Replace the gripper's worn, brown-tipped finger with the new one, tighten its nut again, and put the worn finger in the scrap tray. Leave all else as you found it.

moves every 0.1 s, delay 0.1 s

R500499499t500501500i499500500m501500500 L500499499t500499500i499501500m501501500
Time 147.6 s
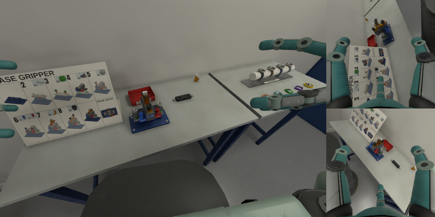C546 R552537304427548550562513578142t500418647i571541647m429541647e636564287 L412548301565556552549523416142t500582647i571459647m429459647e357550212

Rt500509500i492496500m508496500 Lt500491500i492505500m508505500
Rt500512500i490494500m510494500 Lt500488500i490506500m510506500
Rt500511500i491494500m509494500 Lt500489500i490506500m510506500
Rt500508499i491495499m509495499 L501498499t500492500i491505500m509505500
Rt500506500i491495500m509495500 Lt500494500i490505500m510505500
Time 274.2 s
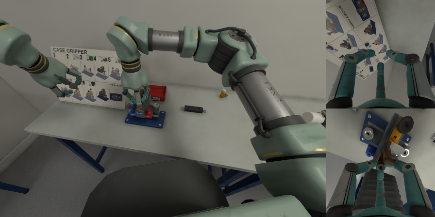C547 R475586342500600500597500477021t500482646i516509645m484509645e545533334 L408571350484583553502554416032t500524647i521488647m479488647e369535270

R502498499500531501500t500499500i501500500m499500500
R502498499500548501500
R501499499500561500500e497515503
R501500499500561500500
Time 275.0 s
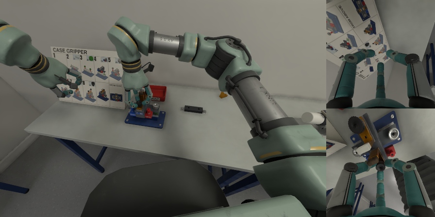C547 R475586342500600500542500409023t500481646i517509645m482509645e545538335 L408571350484583553502554416032t500524647i521488647m479488647e369536270

R501499499500500500500
Rt500498501i499499501m502500501
R501499499500499500500t500501500i499500500m501500500
R501499499500498500500t500504498i495497498m505498498
R501499499500495500500t500507497i492496496m508496496
R502499499500488500500
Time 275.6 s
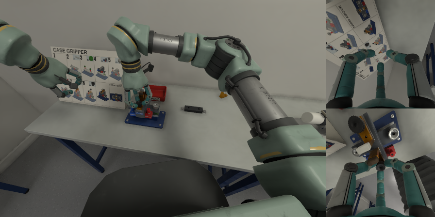C547 R475586342500600500543500410021t500481646i516509646m484509645e544538335 L408571350484583553502554416032t500524647i521488647m479488647e369536270

R502498499500470500500t500506498
R502498499500452500500i493495497
R501498499500439501500i494495497
R501498499500439501500m508498497
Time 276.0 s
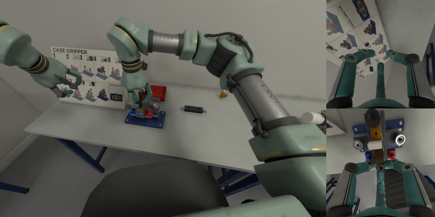C547 R475586342500600500576500435019t500482645i514509645m484508645e545536335 L408571350484583553502554416032t500524647i521488647m479488647e369536270

R501498499500457501500
R501498499500479500500
hold
hold
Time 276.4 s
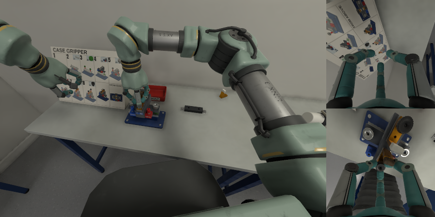C547 R475586342500600499597500477019t500482645i515509645m484508645e545532334 L408571350484583553502554416032t500524647i521488647m479488647e369536270

hold
R502498499501505500500t500503499i497497498m504499498
R502498499501513500500t500499500i499500500m500499500e500506501
R502498499500531500500i501501500m499501500
R501499499500549501500t500499500
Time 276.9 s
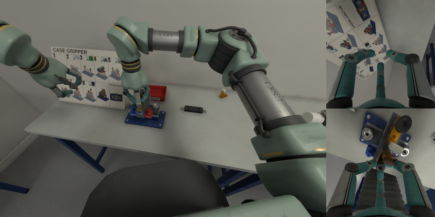C547 R475586342500600500596500471021t500482646i515509645m484509645e545533334 L408571350484583553502554416032t500524647i521488647m479488647e369536270

R501499499500561501500
R501499498500561500500
R501499499500543500500
R501499499m500499500
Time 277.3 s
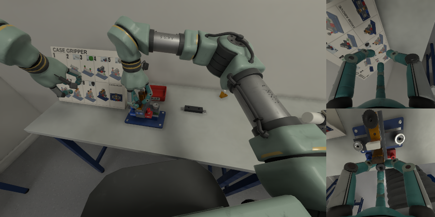C547 R475586342499600500558500419023t500481646i516510646m483510645e545536335 L408571350484583553502554416032t500524647i521488647m479488647e369535270

R501499499500506500500
hold
hold
R501499499500498500500t500502501i499499501m502500501
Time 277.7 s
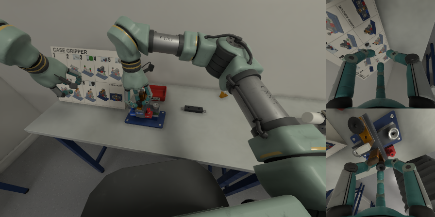C547 R475586342500600500541500409023t500481646i516510646m482509646e545537335 L408571350484583553502554416032t500524647i521488647m479488647e369535270

R501499499500497500500t500501500i499499500m502500500
R501499499500494500500t500504499i495496498m506497498
R502499498500488500500t500506497i492495496m508496496
R502499498500471500500t500505497e499499500
